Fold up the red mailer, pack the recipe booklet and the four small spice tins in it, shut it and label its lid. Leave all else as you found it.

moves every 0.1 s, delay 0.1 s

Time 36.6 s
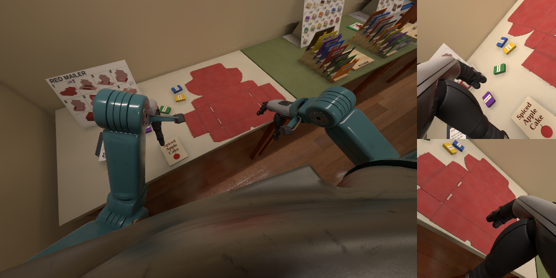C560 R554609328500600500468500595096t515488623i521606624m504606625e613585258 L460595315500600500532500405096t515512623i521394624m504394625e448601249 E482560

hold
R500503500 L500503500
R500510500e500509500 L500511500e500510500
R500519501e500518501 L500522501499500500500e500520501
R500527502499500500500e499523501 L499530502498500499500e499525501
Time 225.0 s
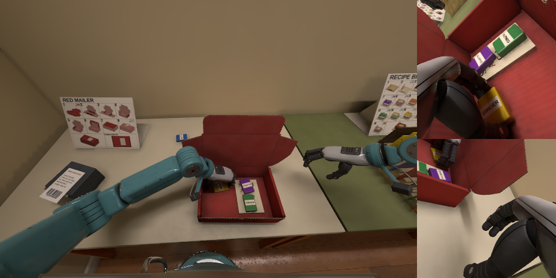C548 R595611314495600504423493563060t515510624i521584625m504584625e632563229 L513636311500600504403501476052t514490624i521424625m504423625e425596274 E500548

hold
Lt500501500i500498500m500498500
Lt500502500i500498500m500498500
Lt500504500i500495500m500495500
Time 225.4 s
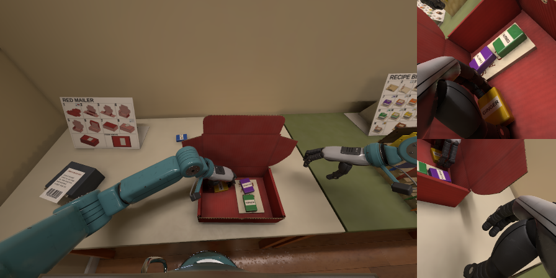C548 R595611314495600504423493563060t515510624i521584625m504584625e632563229 L513636311500600504403501477056t514492624i521421626m504421625e425596274 E500548

Lt501506500i500490500m500491500
Lt501503500
Lt501500500
hold
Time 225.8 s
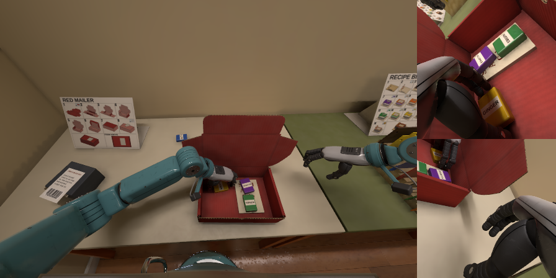C548 R595611314495600504423493563060t515510624i521584625m504584625e632563229 L513636311500600504403501477069t515495624i521411626m504412625e425596274 E500548

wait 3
L500499500
L500489500
L500476500
L500462500
L499451500
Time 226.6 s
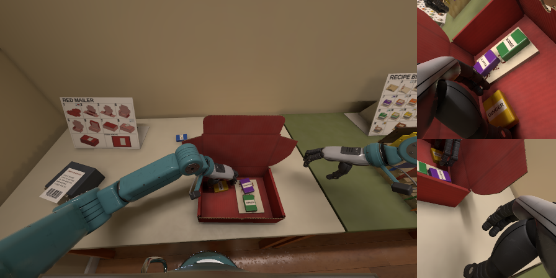C548 R595611314495600504423493563060t515510624i521584625m504584625e632563229 L513629311500600504403501477069t515495624i521411626m504412625e425594277 E500548

L496445499501500500500
L491445497502499500500
L486446495503498500500
L482447494504497501500
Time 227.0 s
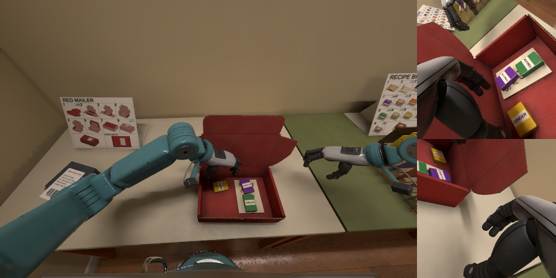C548 R595611314495600504423493563060t515510624i521584625m504584625e632563229 L510606310500600506403502476069t515495624i521411626m504412625e423587284 E500548

L480448494504496501500
L480448494504496501500
L480447494504497501500
L480447494504497500500
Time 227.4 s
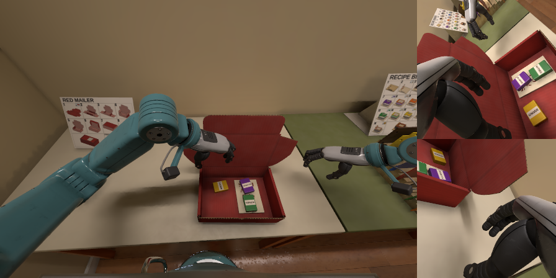C548 R595611314495600504423493563060t515510624i521584625m504584625e632563229 L502584308499599513404503471069t515495624i521411626m504412625e421577290 E500548

L480447494504497500500e490461518
L479448496505496501500e481447517
L476450501506495501500e477447512
L473453506506495501500e473451504
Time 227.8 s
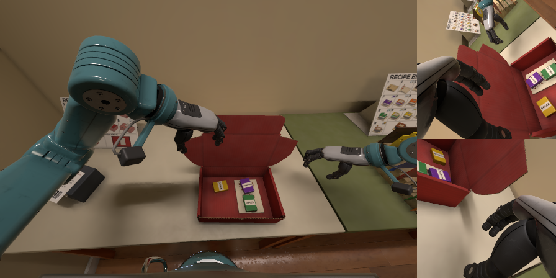C548 R595611314495600504423493563060t515510624i521584625m504584625e632564229 L493562306498598520406505466069t515495624i521411626m504412625e414558297 E500548

L474466513505491500500e476465498
L478482519503487499500e482482495
L482499522500483498500e487497494
L486508524498481498500
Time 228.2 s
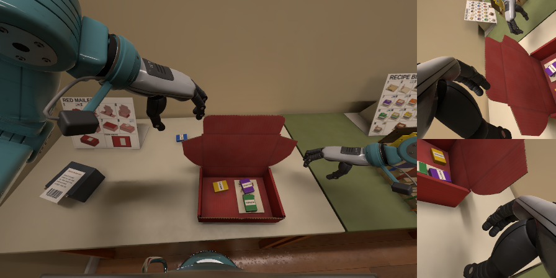C548 R595611314495600504423493563060t515510624i521584625m504584625e632563230 L483550312495597526412508453069t515495624i521411626m504412625e406549295 E500548

L488517526498481497500
L489524528498481497500
L490532531498481497500
L491537534498481498500
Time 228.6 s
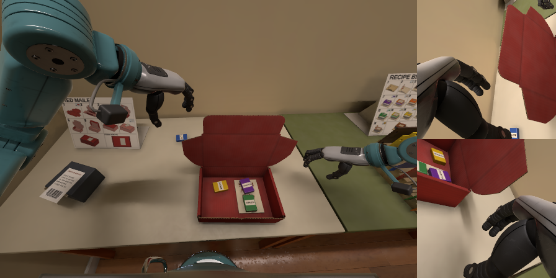C548 R595611314495600504423493563060t515510624i521584625m504584625e632563230 L477558323493598520429509430069t515495624i521411626m504412625e403554292 E500548

L492541536498481498500
L492543536498482497500
L493544536498482497500
L492544536498482497500
